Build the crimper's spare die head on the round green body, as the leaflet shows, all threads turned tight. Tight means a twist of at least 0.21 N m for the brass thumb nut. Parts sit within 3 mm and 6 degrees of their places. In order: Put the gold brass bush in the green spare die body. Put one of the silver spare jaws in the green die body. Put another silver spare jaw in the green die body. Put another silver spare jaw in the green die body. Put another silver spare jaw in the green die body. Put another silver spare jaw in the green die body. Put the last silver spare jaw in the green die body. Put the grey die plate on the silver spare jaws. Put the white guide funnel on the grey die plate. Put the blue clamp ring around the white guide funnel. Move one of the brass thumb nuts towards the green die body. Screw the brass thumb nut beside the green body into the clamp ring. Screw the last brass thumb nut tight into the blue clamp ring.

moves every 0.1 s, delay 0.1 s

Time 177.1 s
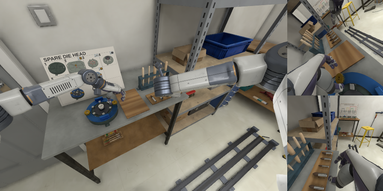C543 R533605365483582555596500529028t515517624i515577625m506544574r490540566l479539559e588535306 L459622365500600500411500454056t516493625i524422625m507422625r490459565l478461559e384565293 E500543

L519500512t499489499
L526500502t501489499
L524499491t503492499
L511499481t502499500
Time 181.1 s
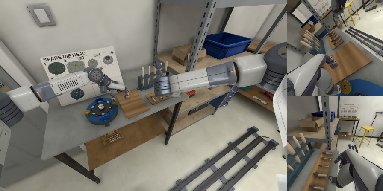C544 R533605365483582555596500529028t515517624i515577625m506544574r490540566l479539559e587535306 L466622368500600500411500454054t507491624i524422625m507422625r490459566l478461559e389565297 E500543

L500500476t506493500e487495490
L486501480t505498500
L480501489t506503501
L479502501t504508501
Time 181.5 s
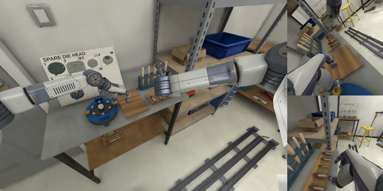C543 R533605365483582555596500530028t515517624i515577625m506544574r490540566l479539559e587535306 L465621360500600501411501455037t514474623i524422625m507422625r490459566l478461559e386563295 E500543

L479502508t500512502
L477502506t495513501
L477502500t491513501
L484501499t490508500
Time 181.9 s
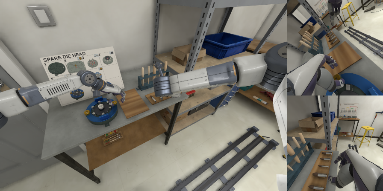C543 R533605365483582555596500530028t515517624i515577625m506544574r490540566l479539559e587535306 L458621361500600500411500454048t520485625i524422625m507422625r490459566l478461559e382564292 E500543

Lt496501500
Lt499497500
Lt500495500
hold
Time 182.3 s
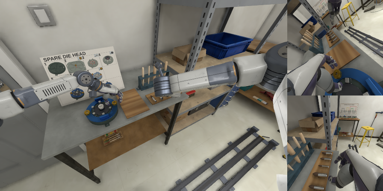C543 R533605365483582555596500530028t515517624i515577625m506544574r490540566l479539559e587535306 L455621360500600500411500454051t514487625i524422625m507422625r490459566l478461559e380564289 E500543

L505501503t501498500
L514500507
L514500513
L506500518
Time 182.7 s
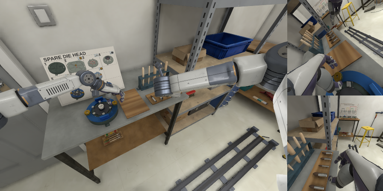C543 R533605365483582555596500530028t515517624i515577625m506544574r490540566l479539559e588535306 L459622362500600500411500454051t515488625i524422625m507422625r490459566l478461559e383564291 E500543

L506500520
L514499517t498490499e516497515
L523499507t499489499
L527499497t502489499
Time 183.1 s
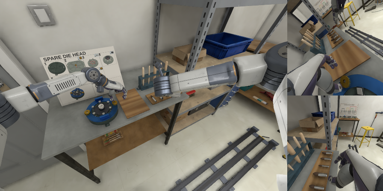C544 R533604365483582555596500529028t515517624i515577625m506544574r490540566l479539559e588534306 L462621368500600500411500454052t512489624i524422625m507422625r490459566l478461559e388564296 E500543

L519500485
L504500478t502501501
L490500478t501503501
L482500484500500500500t500504501
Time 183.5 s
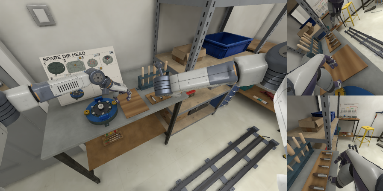C543 R533604365483582555596500530028t515517624i515577625m506544574r490540566l479539559e587534306 L467621362500600500411500454045t515481624i524422625m507422625r490459566l478461559e388563297 E500543

L480500495
L481501507t497508500
L485501518t495508500
L490501523t493505500
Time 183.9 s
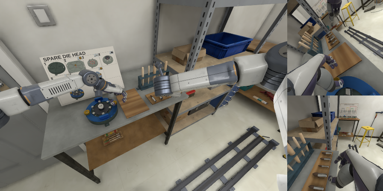C543 R533604366483582555596500530028t515517624i515577625m506544574r490540566l479539559e587534306 L461621361500600500411500454048t522485625i524422625m507422625r490459566l478461559e383563293 E500543

L500500523t489500500
L513500518t491493500e515498513
L523500508t496493499
L526499498t500493499
